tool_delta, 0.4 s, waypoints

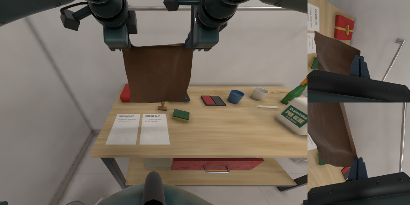R 115 53 383, -2 54 84, -2 -84 54, 2. L -87 53 382, -2 54 84, -1 -84 54, 2. Base. Head 0 38. Camera 1216, 0 62 79, 100 0 0

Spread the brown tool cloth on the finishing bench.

R500481503511500500501 L500480502511500500501 B500500500
